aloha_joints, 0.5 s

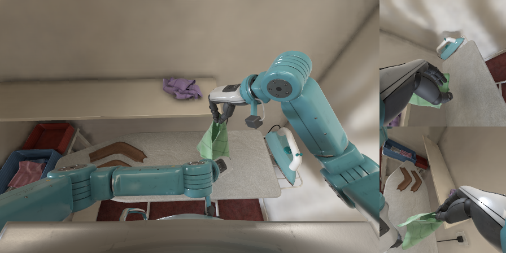R joints 35 25 -34 124 46 -94 9, 391 -86 1308, 0 0 -100, 67 74 0, 0, tips 15 41 125, 21 49 125, 8 48 126. L joints 35 9 -86 106 3 -73 27, 302 -85 1131, 27 16 -95, -49 87 0, 29, tips 15 -25 124, 21 -69 125, 4 -69 125. Torso joints 650. Base. Head 0 54. Camera 84 0 1698, 58 0 -81, 0 -100 0
[0.616, 0.166, -1.498, 1.856, 0.059, -1.283, 0.463, 0.30, 0.015, -0.025, 0.124, 0.021, -0.069, 0.125, 0.004, -0.069, 0.125, 0.612, 0.438, -0.595, 2.171, 0.800, -1.646, 0.159, 0.00, 0.015, 0.041, 0.125, 0.021, 0.049, 0.125, 0.008, 0.048, 0.126, 0.650, 0.000, 0.000, 0.000, -0.001, 0.950]

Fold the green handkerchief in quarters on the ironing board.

[0.623, 0.168, -1.490, 1.845, 0.069, -1.268, 0.456, 0.30, 0.015, -0.025, 0.124, 0.021, -0.068, 0.125, 0.004, -0.068, 0.125, 0.612, 0.438, -0.595, 2.170, 0.800, -1.645, 0.159, 0.00, 0.019, 0.074, 0.108, 0.018, 0.029, 0.114, 0.005, 0.037, 0.119, 0.650, 0.000, 0.000, 0.000, -0.001, 0.950]
